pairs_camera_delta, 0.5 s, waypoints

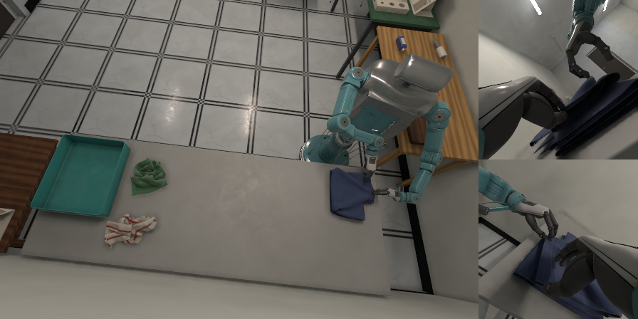R 809 76 1436, 7 49 87, -15 87 -47, 49, tips 15 15 124, 22 79 125, 4 79 125. L 847 211 1415, -84 13 53, 54 37 76, 0, tips 15 -39 123, 20 -54 124, 4 -54 124. Base. Camera 2195, 6 -38 -92

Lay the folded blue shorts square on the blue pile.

R: position x=-2 y=+16 z=+32 rotation rx=+0.9 ry=+0.1 rz=-0.1 grip=-1 thumb thumb_x=+0 thumb_y=+0 thumb_z=+0 index index_x=+0 index_y=+0 index_z=+0 middle middle_x=+0 middle_y=+0 middle_z=+0 | L: position x=+0 y=+0 z=+0 grip=-1 thumb thumb_x=+0 thumb_y=-3 thumb_z=-1 index index_x=+0 index_y=+3 index_z=-1 middle middle_x=+0 middle_y=+1 middle_z=+0
